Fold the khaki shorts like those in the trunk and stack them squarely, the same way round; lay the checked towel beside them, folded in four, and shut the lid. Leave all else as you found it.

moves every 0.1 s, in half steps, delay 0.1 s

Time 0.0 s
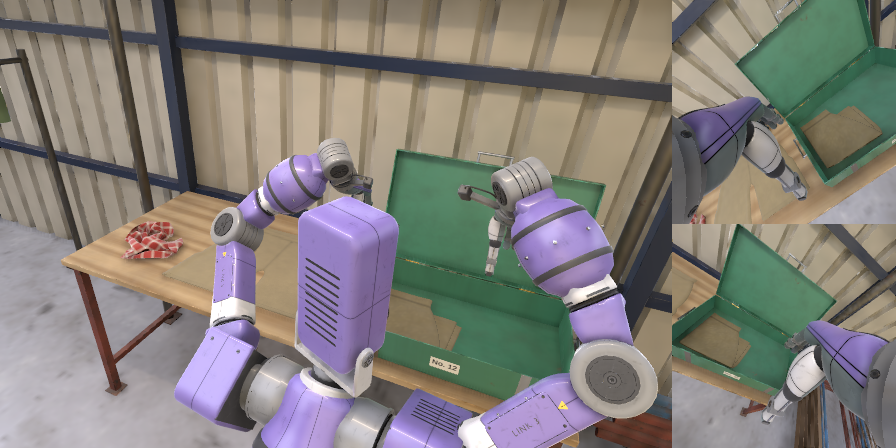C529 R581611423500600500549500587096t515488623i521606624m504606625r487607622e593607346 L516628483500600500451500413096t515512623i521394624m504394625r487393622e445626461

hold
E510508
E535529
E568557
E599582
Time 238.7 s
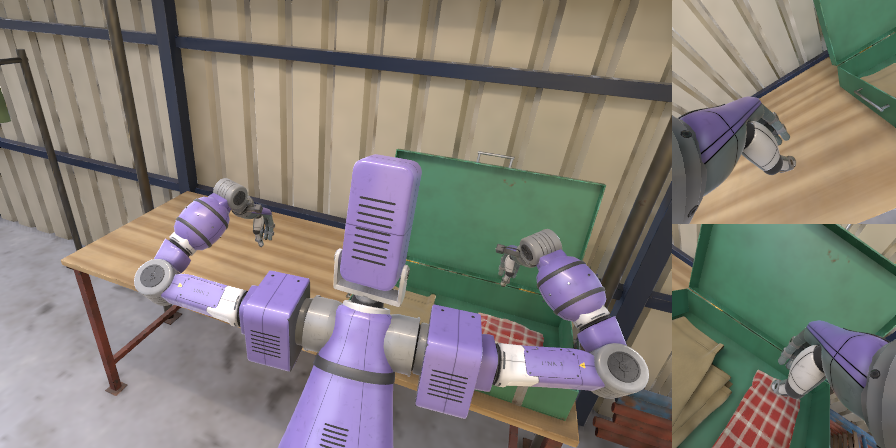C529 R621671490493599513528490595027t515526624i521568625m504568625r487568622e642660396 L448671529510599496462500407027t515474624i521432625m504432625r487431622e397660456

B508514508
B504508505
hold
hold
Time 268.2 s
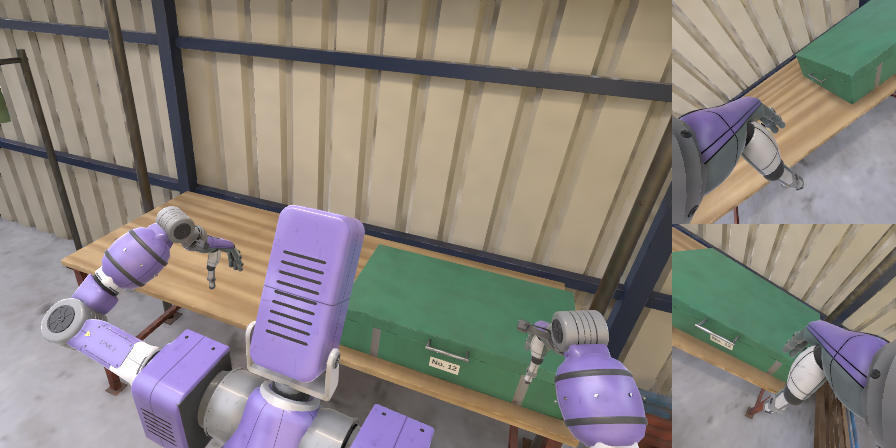C529 R609671411491599505542500591086t515496624i521598626m504597626r487597622e601662323 L430671480509599495448500415088t515505625i521401625m504402626r487402622e367660417

Rr500506500 Lt500503499
Lm500499500
hold
hold
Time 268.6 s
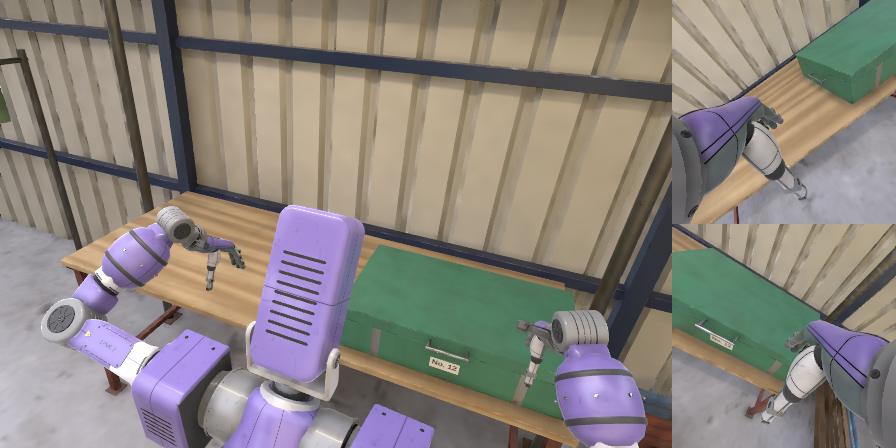C529 R609671411491599505542500591096t515488623i521605624m504606626r487606622e601662323 L430671480509599495448500415096t515512623i521394624m504394626r487393621e367660417

hold
hold
hold
hold
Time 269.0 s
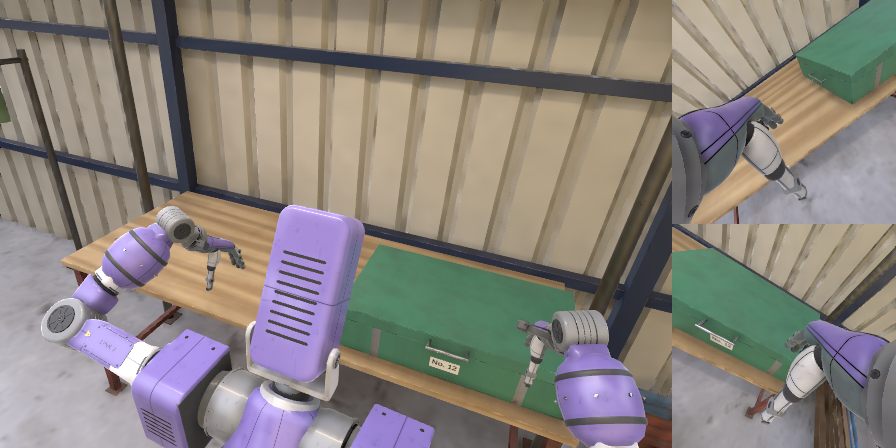C529 R609671411491599505542500591096t515488623i521606624m504607625r487606622e601662323 L430671480509599495448500415096t515512623i521394624m504394625r487393621e367660417

hold
hold
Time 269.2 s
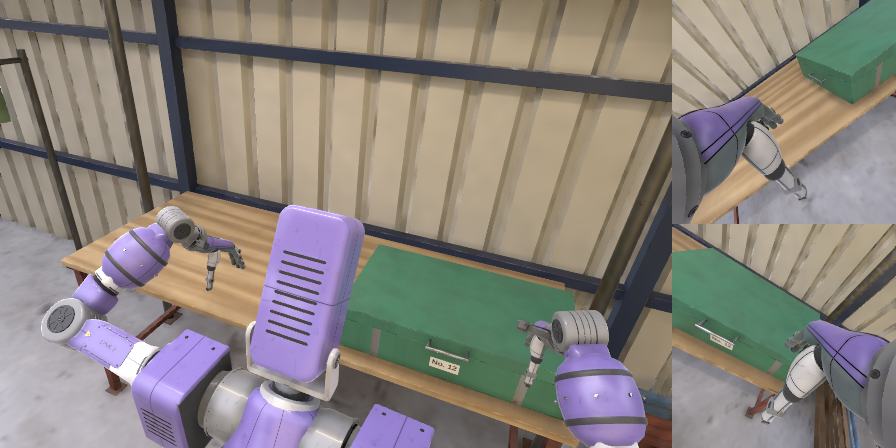C529 R609671411491599505542500591096t515488623i521606624m504607625r487606622e601662323 L430671480509599495448500415096t515512623i521394624m504394625r487393621e367660417

hold
hold
hold
hold
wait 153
done
